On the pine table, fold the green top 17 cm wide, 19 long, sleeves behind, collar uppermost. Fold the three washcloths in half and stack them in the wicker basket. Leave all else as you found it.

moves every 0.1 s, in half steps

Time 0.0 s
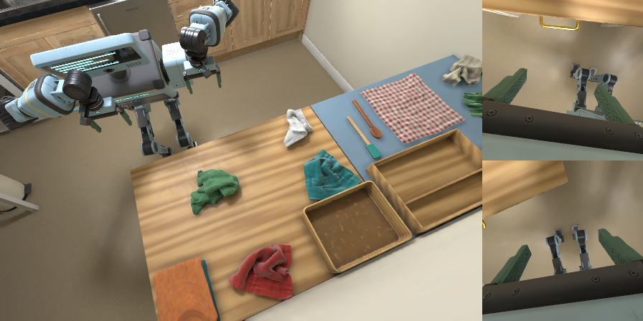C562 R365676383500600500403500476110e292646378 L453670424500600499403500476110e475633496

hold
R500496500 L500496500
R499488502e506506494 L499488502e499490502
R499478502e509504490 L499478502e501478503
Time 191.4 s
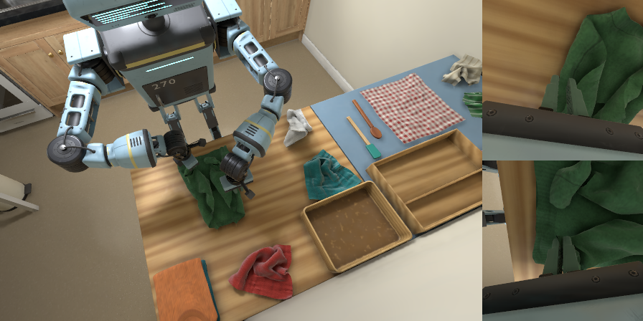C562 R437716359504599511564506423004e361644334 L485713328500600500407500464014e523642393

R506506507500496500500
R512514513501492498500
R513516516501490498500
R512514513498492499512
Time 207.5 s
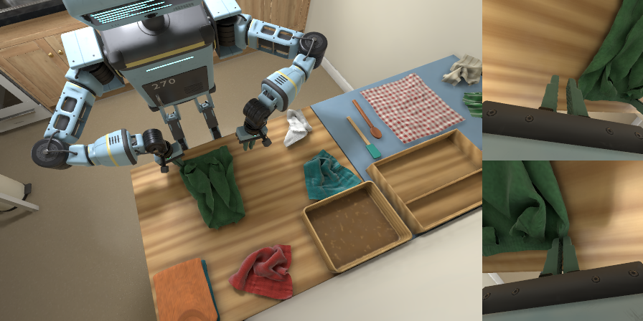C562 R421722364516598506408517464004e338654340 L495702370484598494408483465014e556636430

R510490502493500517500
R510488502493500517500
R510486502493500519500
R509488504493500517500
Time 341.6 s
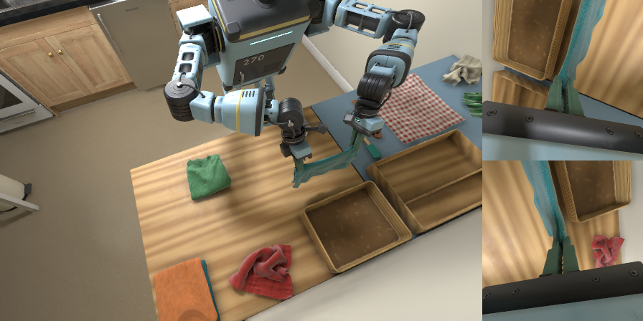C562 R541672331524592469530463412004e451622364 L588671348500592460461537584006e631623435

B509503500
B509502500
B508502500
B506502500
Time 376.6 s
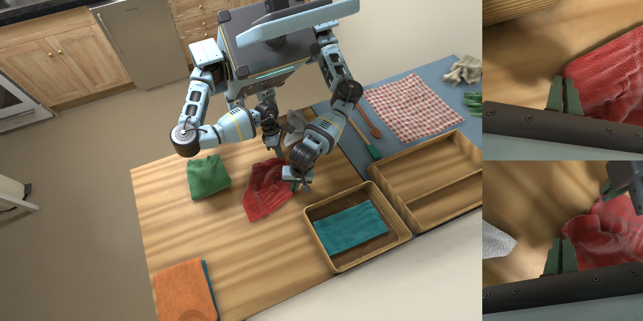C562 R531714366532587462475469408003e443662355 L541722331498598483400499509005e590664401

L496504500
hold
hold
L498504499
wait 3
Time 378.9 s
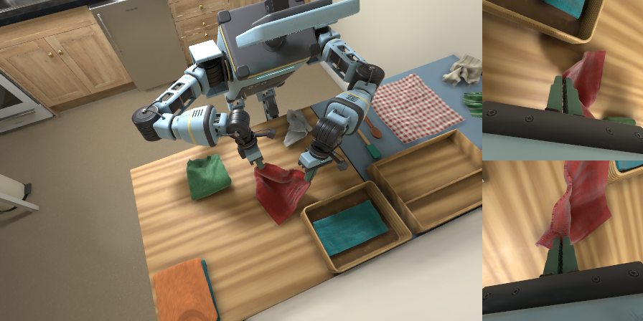C562 R509690343534592479523470407003e414651367 L549691329490595471412478458004e603650405

R480462447497484503500e499486504 L513460490496480509500e505484504
R482464448497484503500e502486501 L511460489497480507500e504484501
R493460441495486502500e516484493 L510456487497482507500e497476503
R505460433495488502500e529484486 L508458484499482508500
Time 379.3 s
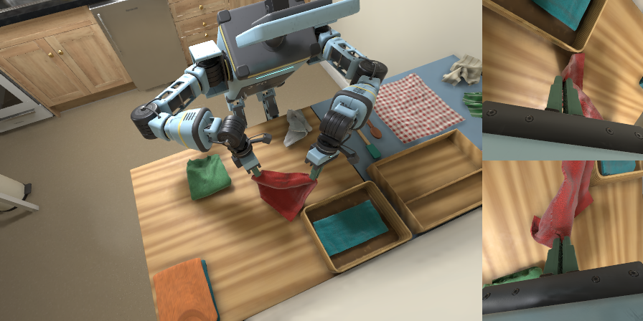C562 R505681329534592480536468412003e415648367 L552681326488593467422470445004e604646406

R509458426495488502500 L508456480499482508500
R509458426496490500500 L508458480499482508500
R509458428496490500500 L508456480497482507500
R509460428495490502500 L507456481498482506500
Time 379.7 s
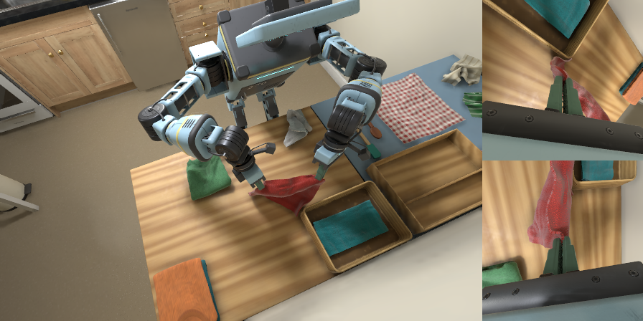C562 R507672314535592481543466417003e424645362 L554671322487592464432465436004e600642405

R511458429495490502500 L507456481498482506500
R508462435496490500500 L509460482497482507500
R505476459 L504476489
R501492486 L501490496499496502500
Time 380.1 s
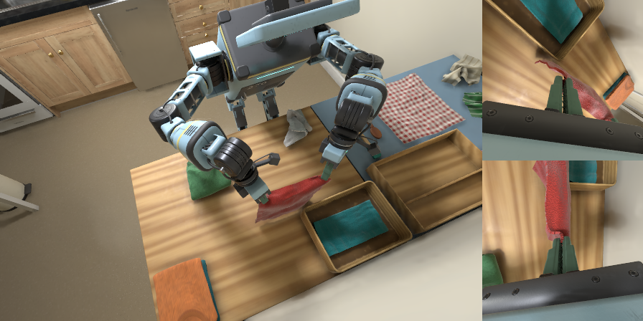C562 R509664301536591481549464420003e435642359 L555663319487591461441461429004e596638405

hold
L500500500
hold
hold
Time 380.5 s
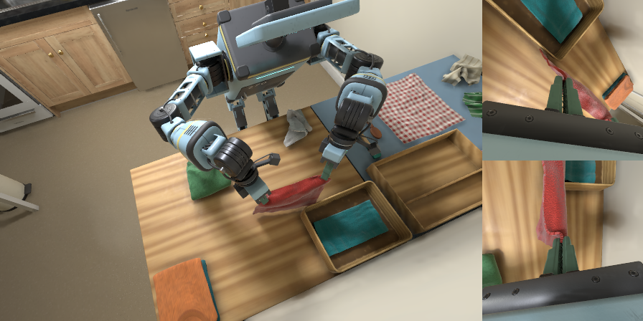C562 R509664301536591481549464420003e435642359 L555663319487591461441461429004e596638405

hold
hold
hold
hold
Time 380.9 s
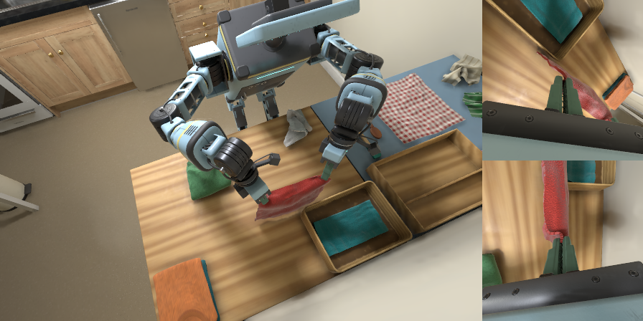C562 R509664301536591481549464420003e435642359 L555663319487591461441461429004e596638405

hold
hold
hold
hold
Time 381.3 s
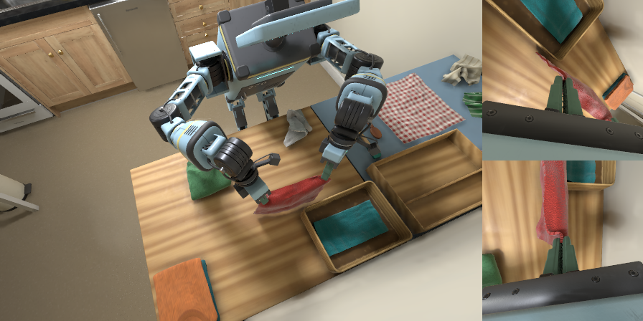C562 R509664301536591481549464420003e435642359 L555663319487591461441461429004e596638405

hold
R494512500e490502503 L503514503
R489526502e484506502 L503526510
R486530518e466512510 L496528522
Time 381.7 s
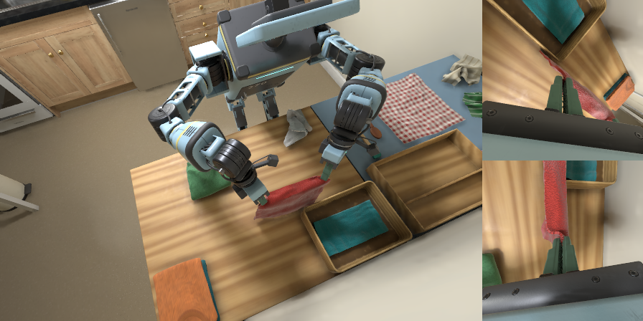C562 R508667301536591481549464420003e433642360 L556666320487591461441461429004e599639405

R484526537498500499500 L486524535
R481522544 L483524545498498499500
R483524545498500499500 L482524547
R481534548 L482532547498500499500e537506515
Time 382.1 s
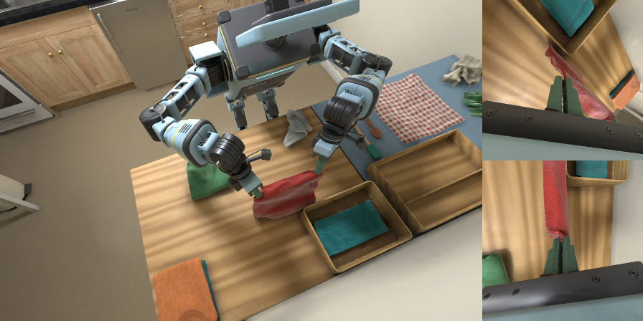C562 R505671308536591479548463421003e423646363 L553671327487591460441461429004e607642408

R480542552498500499500 L480542550499500497500
R479546554498500499500 L479546554
R479548554498500499500 L479546554498498499500
R480548552 L480546552
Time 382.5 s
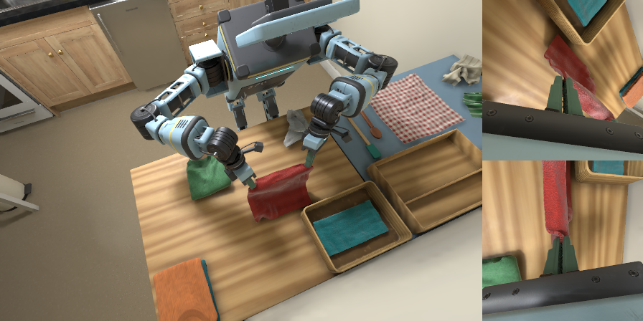C562 R500680319537590478548461421003e412650368 L548680338488590459441460429004e613645410

R480550550498500499500 L480552552498500499500
R479552550 L480552550498500499500
R479552550498502499500 L479552550498500499500e513516505
R480554552498502499500 L480552550498498499500
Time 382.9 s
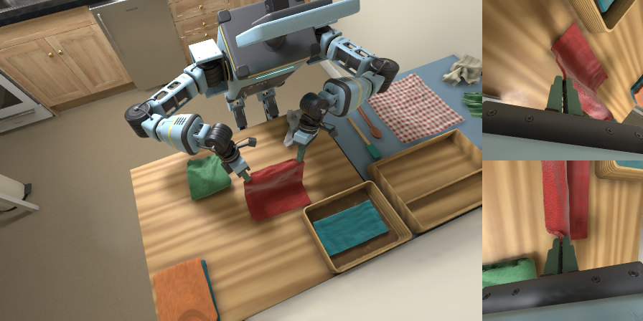C562 R495693332537590476547459422003e404655374 L543692350489589457441459430004e617650411

R480552550496500499500 L481550548496498499500
R483548545 L483548545
R484546541498500499500 L484548541499500497500
R485546539498502499500 L485546539499500497500
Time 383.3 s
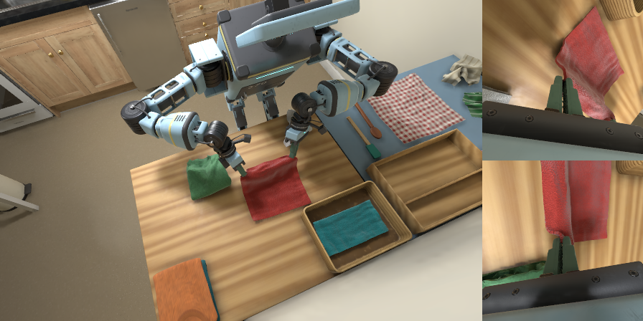C562 R492703342538589474546457422003e397659380 L540703360490589455442458430004e618655411

R485546539 L483544538498500499500
R485544537496500500500 L485544539496498499500e495516496
R486542535e481504522 L485544537
R488538532 L488536530
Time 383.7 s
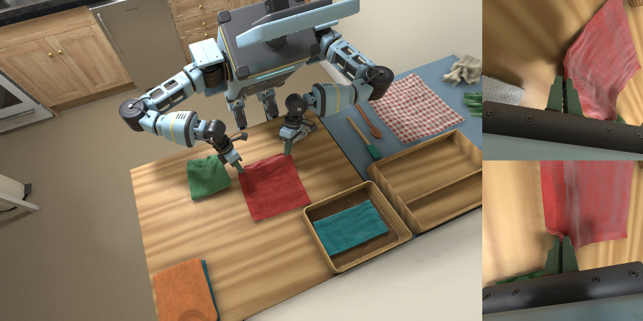C562 R488713350538588471546455423003e393661386 L536712368491588453442457431004e617659410

R491530524 L491530524
R492528520 L492528520
R493524519 L492524520
R493514512 L495514513
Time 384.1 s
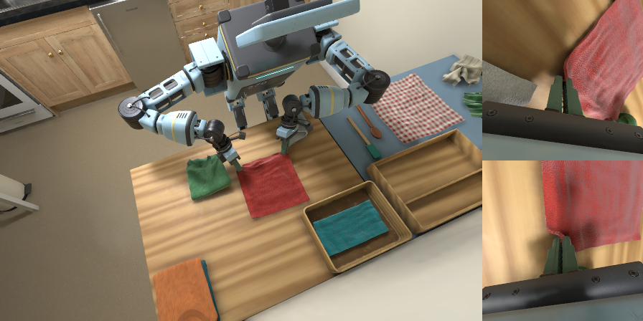C562 R487719354538588471546455423003e391662388 L535718372491588453442457431004e616663410

L499506504
R500500500
hold
hold
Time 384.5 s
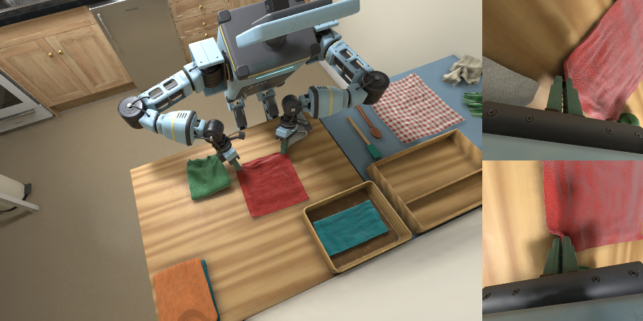C562 R486720355538588471546455423003e390662389 L534719373491588453442457431004e615663410

R500500500500500500517 L500500500498500499518
hold
hold
hold
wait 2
